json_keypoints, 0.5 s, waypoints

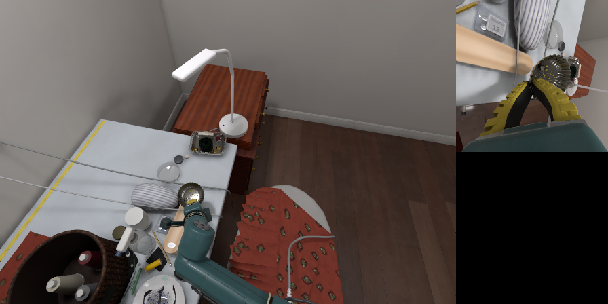R 375 -270 122, 31 -54 -78, 39 -68 62, 1. Base. Camera 214 -69 818, 11 -54 -84, -98 -20 0
{"arm": {"points": [338.2, -205.1, 215.9, 371.2, -262.7, 115.3, 379.3, -276.7, 128.1]}, "base": [0.0, 0.0, 0.000]}

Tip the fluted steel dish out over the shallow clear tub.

{"arm": {"points": [338.5, -205.2, 215.6, 371.6, -262.9, 115.3, 379.5, -276.5, 127.7]}, "base": [-5.1, -150.8, 0.004]}
